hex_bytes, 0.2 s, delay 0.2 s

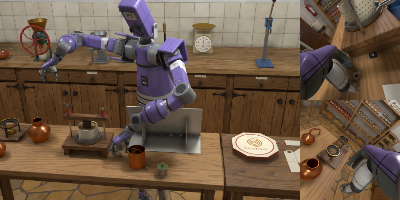R -621 796 1959, -1 100 2, -100 -1 3, 54, tips 15 12 124, 24 81 126, 6 81 125, -10 40 66. L -187 1104 1629, 0 100 0, 97 0 25, 48, tips 15 -13 125, 24 -75 126, 6 -76 126, -10 -40 66. Base. Camera 1959, -1 43 90, 100 2 0

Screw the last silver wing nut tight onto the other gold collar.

80080080080080080070F80080080080080080080080080080080080081A80385E800800800B5B8077BD7F27F982C7F38008287F3800800800800800800
